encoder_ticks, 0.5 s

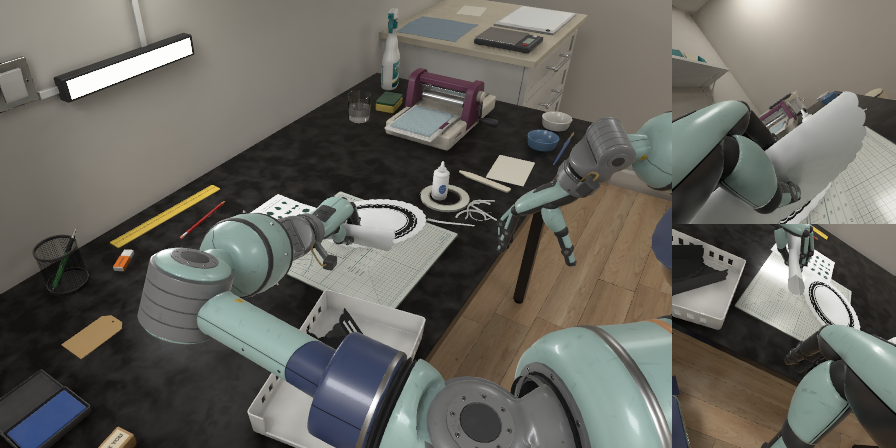R joints 97 39 -83 118 -93 77 -138, 452 -64 180, -22 -10 -97, 75 62 -23, 96, tips 15 -12 123, 21 106 124, 4 107 125, -13 107 122. L joints 102 52 -125 89 44 13 50, 670 208 101, 41 -41 -82, -59 56 -58, 4, tips 15 -32 125, 21 -52 126, 4 -49 126, -13 -48 122. Torso joints 279. Camera -210 395 773, 80 -14 -59, -18 -98 -1
3156,2493,1105,3387,988,2928,481,96,15,-12,123,21,106,124,4,107,125,-13,107,122,3204,2644,625,3063,2549,2200,2621,4,15,-32,125,21,-52,126,4,-49,126,-13,-48,122,279

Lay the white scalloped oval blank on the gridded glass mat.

3156,2494,1105,3387,988,2928,481,96,15,-12,123,21,106,124,4,107,125,-13,107,122,3116,2624,664,3007,2540,2258,2567,0,15,-36,124,21,-50,125,4,-49,125,-13,-47,122,279
